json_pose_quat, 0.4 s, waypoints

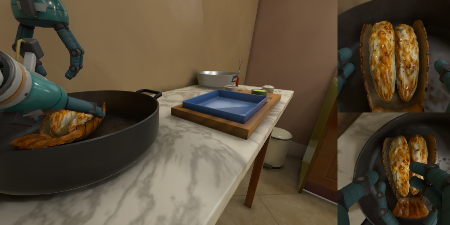R 599 -138 1047, 12 -2 -99, -56 -82 -5, 42, tips 0 -30 146, 12 29 147, -12 29 147. L 530 -126 964, 70 -47 -54, -60 -80 -8, 112, tips 0 65 146, 12 -64 146, -12 -64 146. Base. Head -46 20. Camera 173 -67 1073, 65 -67 -34, -72 -70 0
{"right": {"position": [0.599, -0.138, 1.047], "rotation": [0.008, -0.953, 0.296, -0.059], "gripper": 0.042, "thumb": [0.000, -0.030, 0.146], "index": [0.012, 0.029, 0.147], "middle": [-0.012, 0.029, 0.147]}, "left": {"position": [0.530, -0.126, 0.964], "rotation": [0.118, 0.827, -0.295, 0.464], "gripper": 0.112, "thumb": [0.000, 0.065, 0.146], "index": [0.012, -0.064, 0.146], "middle": [-0.012, -0.064, 0.146]}, "base": [0.000, 0.000, 0.000], "head": [-0.801, 0.352]}

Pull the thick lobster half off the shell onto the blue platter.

{"right": {"position": [0.598, -0.138, 1.040], "index": [0.012, 0.029, 0.146]}, "left": {"position": [0.529, -0.127, 0.961], "gripper": 0.099, "thumb": [0.000, 0.056, 0.146], "index": [0.012, -0.055, 0.146], "middle": [-0.012, -0.055, 0.146]}}
